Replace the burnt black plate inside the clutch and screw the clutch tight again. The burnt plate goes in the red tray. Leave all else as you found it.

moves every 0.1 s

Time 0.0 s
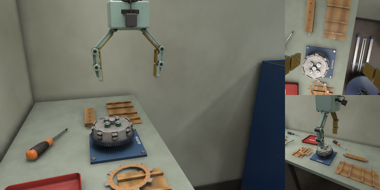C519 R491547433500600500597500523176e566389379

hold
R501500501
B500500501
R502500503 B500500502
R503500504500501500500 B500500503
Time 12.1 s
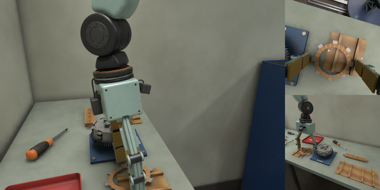C519 R493592370513599494533491406138e531401359

hold
R500500500500500500500
hold
hold
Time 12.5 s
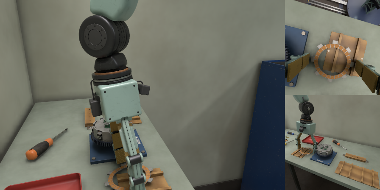C519 R493592370513599494532490406138e531402359

R501500500500500500482
R500500500
hold
hold
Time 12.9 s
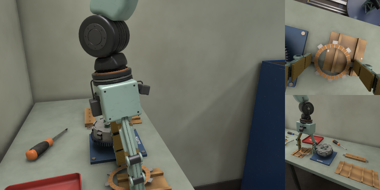C519 R493592370513599494532490406127e531402359

hold
hold
hold
R500499500501500502490
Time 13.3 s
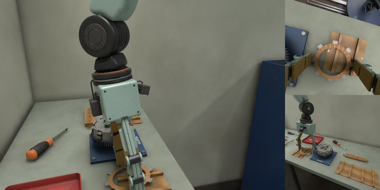C519 R493592370513599494532490406127e531402359

R501498500502500503500
R501496500503500506500
R501494499503500508500
R501494499503500508500
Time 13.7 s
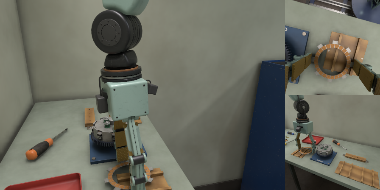C519 R493590370503600498533497406127e534398358

R500495500503500505500
R500494500
R501491500500500500500
R504488498500501500500
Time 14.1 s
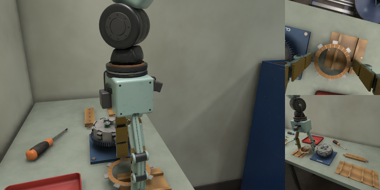C519 R494587370500600500533500406127e537394356

R508485494500502500500
R515491488500505500500
R520502485500507499500
R518510486499506499500
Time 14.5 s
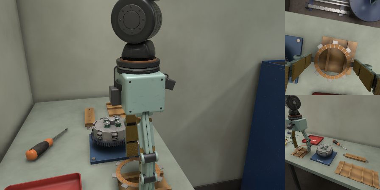C519 R500585364500600501525501403127e541390353

R513510490499504499500
R506507495
hold
hold
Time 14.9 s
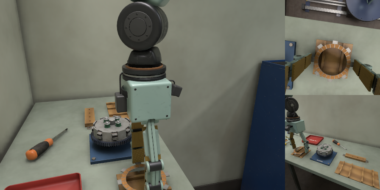C519 R503587362500600500523500403127e539391352

hold
R500503500
R501506500
R500508500
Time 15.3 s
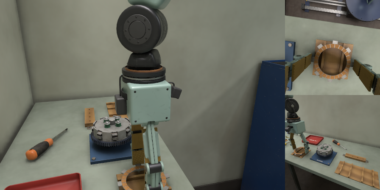C519 R503589362501600500523500403127e538392352

R500507500
hold
hold
hold
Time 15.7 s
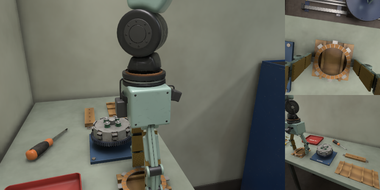C519 R503591362500600500523500403127e537393353

hold
R500500500500500500511
hold
hold
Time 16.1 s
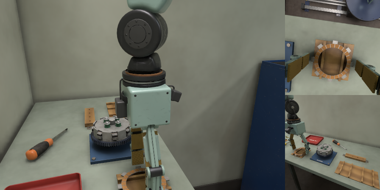C519 R503591362500600500523500403138e537393353

hold
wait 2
R500495500
R500488501
R497478502500499500500
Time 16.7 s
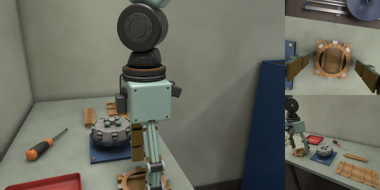C519 R503587363500600500523500403138e539392352

R492472504500497500500
R483473508500494500500
R473480513500490500500
R462490518500485500500
